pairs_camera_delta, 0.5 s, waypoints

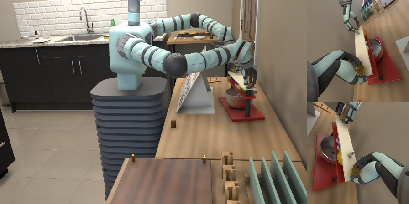R 428 -78 1297, 7 93 36, 74 -29 61, 22, tips 12 22 105, 20 57 106, 5 57 106. L 425 -171 1538, 7 93 37, -42 -31 85, 34, tips 13 -16 104, 20 -63 106, 6 -64 105. Base. Camera 605, -7 -93 -36

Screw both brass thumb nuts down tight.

R: position x=-1 y=-1 z=+1 rotation rx=+4.0 ry=+49.9 rz=+19.8 grip=-17 thumb thumb_x=+3 thumb_y=+11 thumb_z=-3 index index_x=-1 index_y=-7 index_z=-2 middle middle_x=+0 middle_y=-6 middle_z=-2 | L: position x=+0 y=+0 z=+0 grip=+1 thumb thumb_x=+0 thumb_y=+0 thumb_z=+0 index index_x=+0 index_y=+0 index_z=+0 middle middle_x=+0 middle_y=+0 middle_z=+0 | base forward=+0 left=+0 turn_left=+0.0
